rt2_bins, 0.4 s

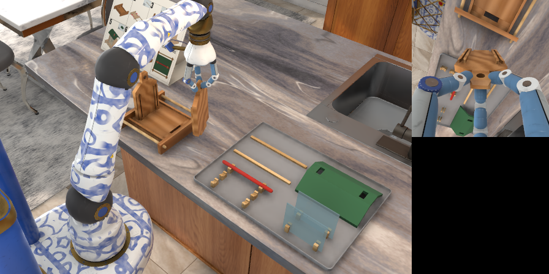R 525 55 1162, -1 -1 -100, 100 -9 -1, 17, tips 0 -21 146, 17 12 145, -6 4 140. Base. Camera -276 -690 1941, 55 50 -67, 67 -74 0

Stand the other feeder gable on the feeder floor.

0 119 187 116 130 127 66 251 128 128 129 128 128 128 127 129 129 128 128 128
